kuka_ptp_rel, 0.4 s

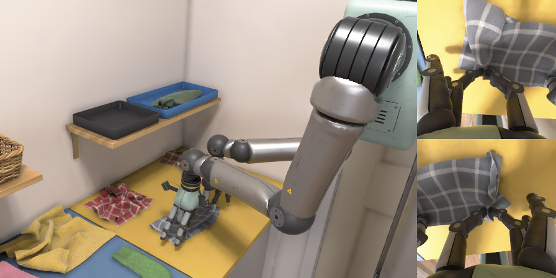R joints 8 -4 -28 78 18 -85 107, 484 -49 837, 5 -1 -100, -11 -99 0, 0, tips 0 -6 146, 23 78 145, 0 11 147, -23 78 145. L joints 6 -2 -22 82 16 -85 99, 486 94 837, 6 0 -100, 5 -100 0, 0, tips 0 6 145, 23 -88 141, 0 -12 147, -23 -78 145. Torso joints 941. Base. Camera -24 854 1549, 47 -79 -41, -84 -54 8

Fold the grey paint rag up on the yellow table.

R: PTP_REL {A1 -0.68, A2 0.04, A3 -0.20, A4 -0.08, A5 0.40, A6 0.59, A7 0.28}
L: PTP_REL {A1 -0.66, A2 0.00, A3 0.10, A4 -0.12, A5 -0.21, A6 0.66, A7 -0.41}
L: GRIP(0.0)
